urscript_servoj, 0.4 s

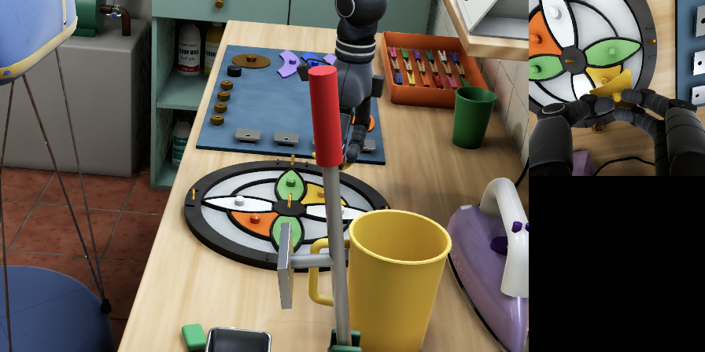R joints 113 42 -120 99 -74 15 62, 797 -315 908, 0 1 -100, 15 99 0, 4, tips 0 -16 158, 15 15 160, -15 6 157. Torso joints 613. Base. Camera 869 -1579 1522, -14 88 -46, 98 19 7
servoj([1.9711, 0.7406, -2.0873, 1.7212, -1.2902, 0.2531, 1.0876])
rq_move(249)
set_thumb([0.000, -0.016, 0.158])
set_index([0.015, 0.015, 0.160])
set_middle([-0.015, 0.006, 0.157])
set_torso([0.613])
set_base([0.000, 0.000, 0.0000])

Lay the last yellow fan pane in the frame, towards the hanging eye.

servoj([1.9828, 0.8567, -2.1365, 1.6641, -1.3065, 0.2392, 1.0700])
rq_move(255)
set_thumb([0.000, -0.011, 0.155])
set_index([0.015, 0.008, 0.157])
set_middle([-0.015, 0.005, 0.157])
set_base([0.000, 0.000, 0.0007])
